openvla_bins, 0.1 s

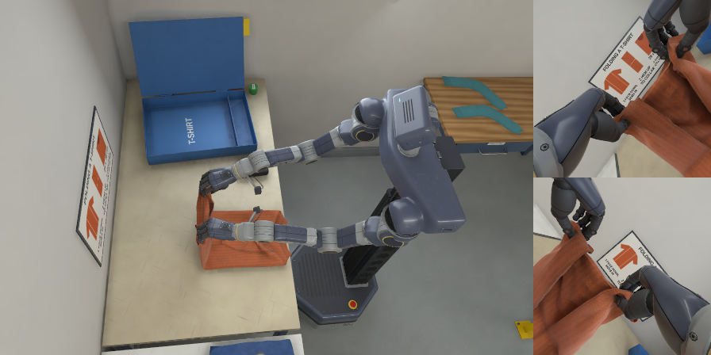R -226 60 1594, -61 47 64, -69 8 -72, 0, tips 17 46 121, 20 61 126, 4 60 125, -12 56 122, -28 56 109. L -219 208 1502, -61 48 64, 77 55 33, 2, tips 17 -44 122, 22 -61 126, 4 -60 125, -13 -56 122, -27 -56 109. Base. Camera 2462, 10 -53 -84

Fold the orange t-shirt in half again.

137 129 130 127 125 130 0 128 128 128 128 128 128 128 128 128 128 128 128 128 128 128 137 129 130 128 125 130 0 128 128 128 128 128 128 128 128 128 128 128 128 128 128 128 128 128 128
